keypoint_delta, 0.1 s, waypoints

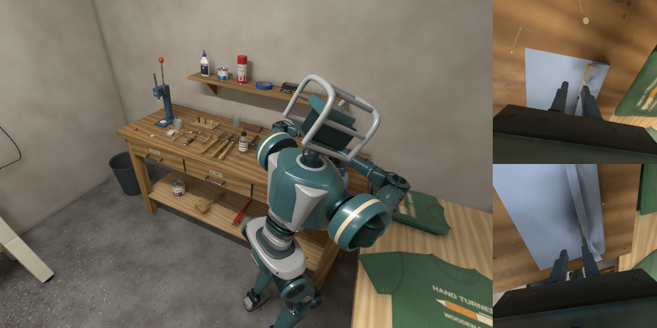R 482 772 890, 20 98 -9, 90 -22 -39, 26. L 546 777 1041, 20 98 -8, 90 -22 -38, 26. Base. Camera 836, 3 59 80, 100 -5 0

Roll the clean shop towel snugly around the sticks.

R459495518453497520455516520 L459492518453516518451497519 B500500500
